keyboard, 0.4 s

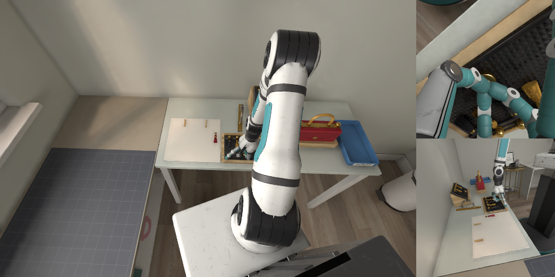R 200 896 506, 0 100 0, 4 0 100, 0, tips 0 -5 132, 102 -33 138, 7 6 132, -7 6 133, -106 -34 135. Camera 924, 0 83 56, 100 0 0

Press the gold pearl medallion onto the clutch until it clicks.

> d2 r32 q4 z19 thumb 0 -11 0 index 8 -3 -6 middle 5 7 0 ring -5 7 0 little -1 0 -1
